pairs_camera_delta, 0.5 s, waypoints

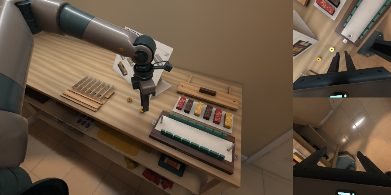R 578 205 408, 0 70 72, 22 70 -68, 128. L -8 39 587, 1 70 72, 27 69 -67, 21. Base. Camera 562, 0 -70 -72

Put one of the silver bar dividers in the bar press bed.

R: position x=+0 y=+0 z=+0 | L: position x=-190 y=-94 z=+93 rotation rx=+0.3 ry=-26.6 rz=-26.3 | base forward=+0 left=+0 turn_left=+0.0
